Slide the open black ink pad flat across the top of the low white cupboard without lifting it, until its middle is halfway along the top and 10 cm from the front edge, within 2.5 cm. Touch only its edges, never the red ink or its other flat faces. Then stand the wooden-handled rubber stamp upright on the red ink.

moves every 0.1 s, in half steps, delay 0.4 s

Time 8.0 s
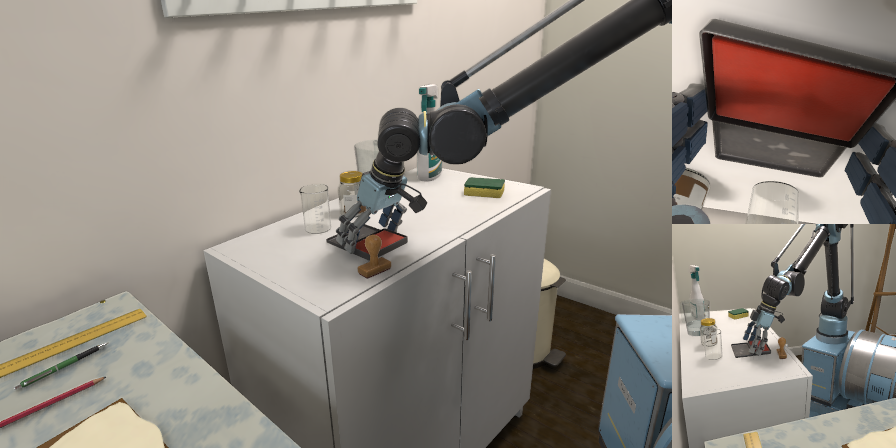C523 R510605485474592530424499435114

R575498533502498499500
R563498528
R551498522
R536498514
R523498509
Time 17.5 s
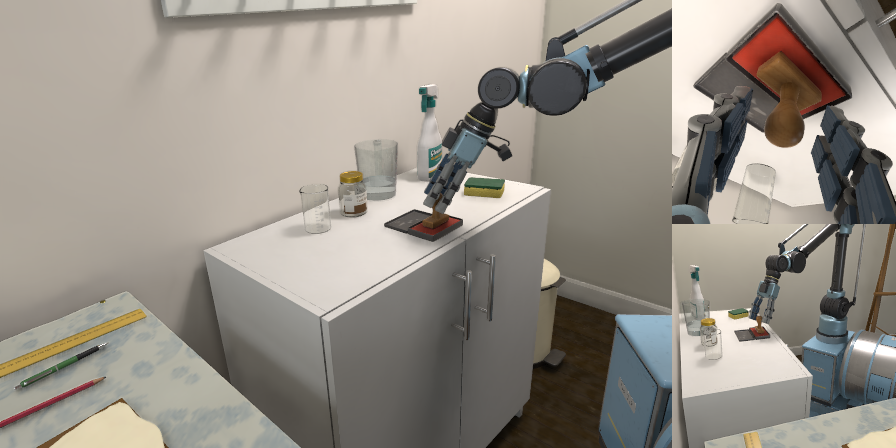C523 R548589495454588510480501402060

R519466492500500500509
R531444490
R542430488500500500512
R548424488
R549428487503500500507
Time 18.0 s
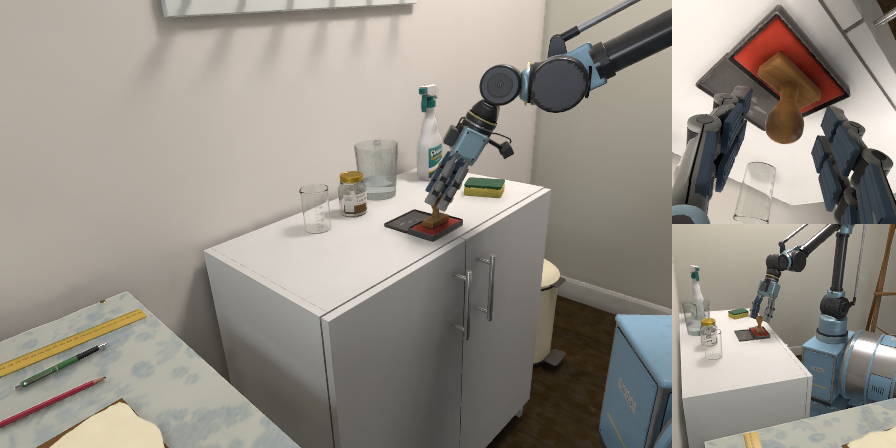C523 R549587495454588510480501402061

R546436487
R539452487
R528468492
R516482494
hold
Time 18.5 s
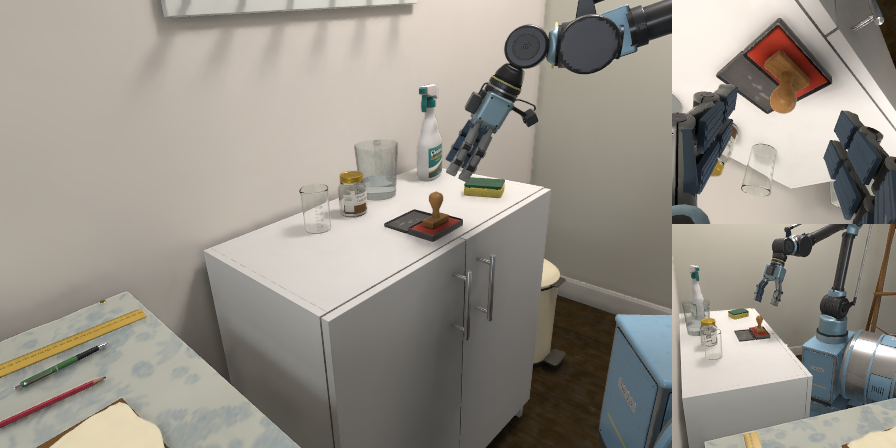C523 R561570492454588511480502402083

hold
hold
hold
hold
hold
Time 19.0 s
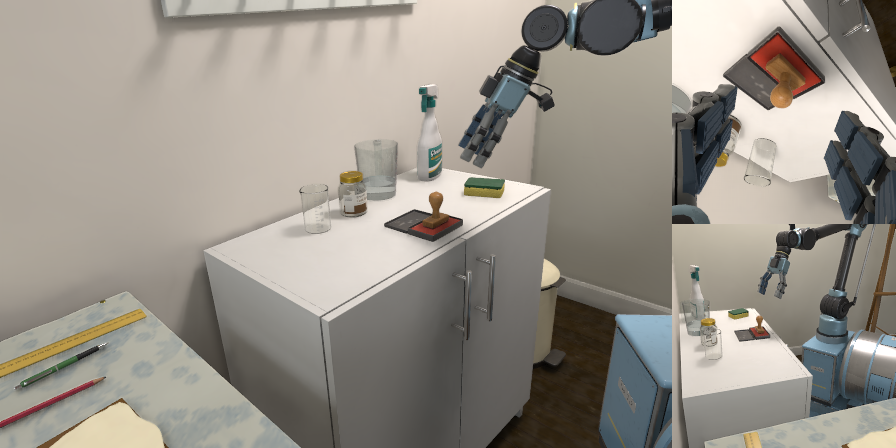C523 R566564491454588511480502402083

hold
hold
hold
hold
hold
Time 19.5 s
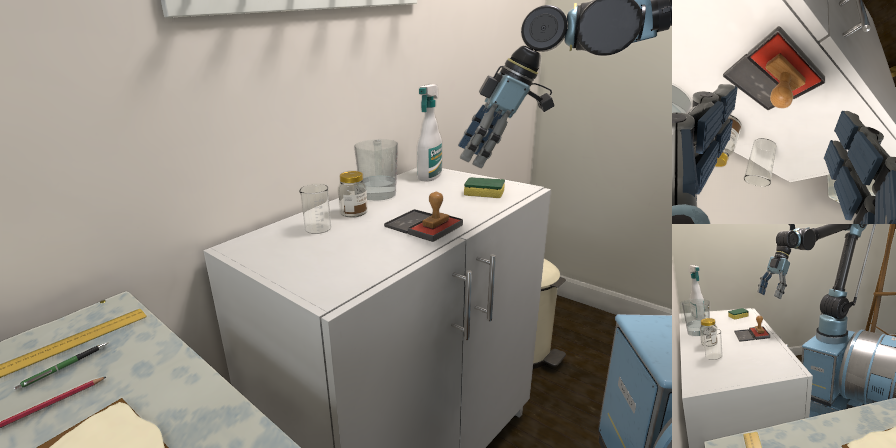C523 R566564491454588511480502402083

hold
hold
hold
hold
hold
